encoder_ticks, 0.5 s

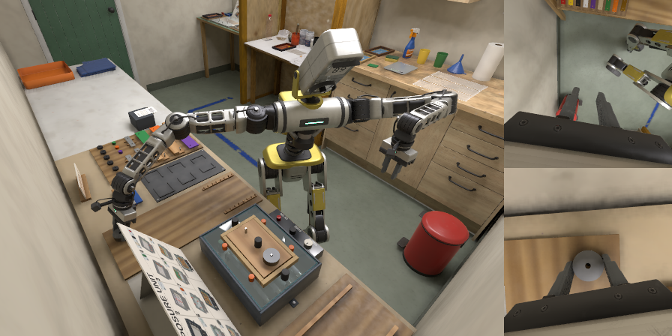R joints 74 94 -98 57 -81 51 15, 287 -768 27, 21 -27 -94, -79 -61 0, 52. L joints 122 64 -104 129 -70 93 -5, 323 232 203, 0 0 -100, -93 -37 0, 32. Torso joints 382. Base. Camera 1025 -426 888, -76 15 -64, 19 98 1
2886,3121,933,2694,1130,2629,2219,52,3436,2777,861,3513,1250,3102,1991,32,382,0,0,2048

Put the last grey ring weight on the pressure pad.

2886,3121,933,2693,1134,2628,2212,41,3435,2777,861,3513,1250,3102,1991,32,382,0,0,2048
